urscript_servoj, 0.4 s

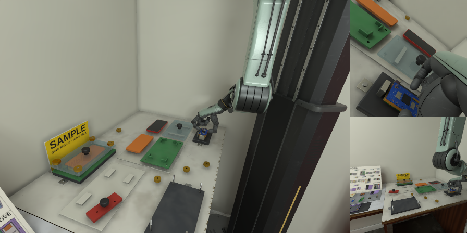R joints 117 -12 95 39 -82 -90, 76 -301 37, 4 0 -100, 85 -53 3, 25, tips 22 26 129, 22 87 131, 8 51 85, -13 48 75. Torso joints 835. Base. Camera 456 515 496, -23 -89 -40, -97 23 6
servoj([2.0370, -0.2179, 1.6555, 0.6865, -1.4232, -1.5746])
rq_move(200)
set_thumb([0.022, 0.026, 0.129])
set_index([0.022, 0.087, 0.131])
set_middle([0.008, 0.051, 0.085])
set_ring([-0.013, 0.048, 0.075])
set_torso([0.835])
set_base([0.000, 0.000, 0.0000])

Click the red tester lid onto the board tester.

servoj([2.0323, -0.2309, 1.6963, 0.6841, -1.4414, -1.5533])
rq_move(204)
set_thumb([0.022, 0.027, 0.129])
set_index([0.022, 0.086, 0.130])
set_middle([0.008, 0.052, 0.090])
set_ring([-0.013, 0.048, 0.079])
set_base([0.000, 0.000, -0.0001])
